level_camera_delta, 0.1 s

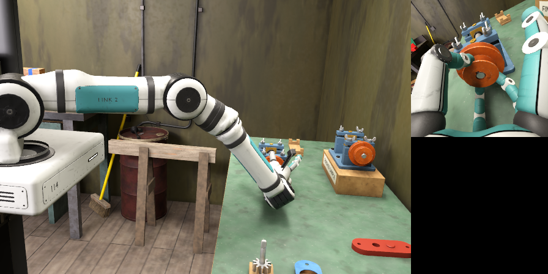R 251 459 1240, 11 7 99, 18 98 -9, 45, tips 0 -26 143, 90 -29 145, 17 27 146, -19 26 146, -94 -30 144. Base. Camera 528, 1 28 96, 100 -4 0

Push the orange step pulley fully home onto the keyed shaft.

R500500509501500500485t500527483i500500500m483473484r517473483l500500500 B500500500
